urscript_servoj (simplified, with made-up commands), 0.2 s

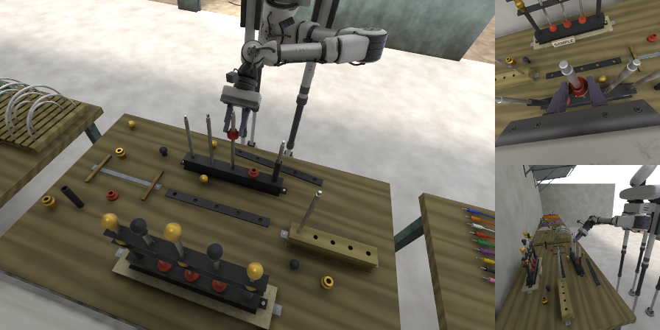R joints -67 102 84 134 122 71 -77, 741 -10 1050, 72 0 -70, 1 -100 1, 36. Torso joints 664. Base. Camera 1247 164 1556, -61 -15 -78, -30 95 5
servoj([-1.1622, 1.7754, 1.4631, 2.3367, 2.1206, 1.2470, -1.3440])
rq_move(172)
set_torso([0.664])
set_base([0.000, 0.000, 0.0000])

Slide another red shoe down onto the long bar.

servoj([-1.1472, 1.7095, 1.6078, 2.3570, 2.2876, 1.2223, -1.4062])
rq_move(195)
set_base([0.000, 0.000, -0.0001])
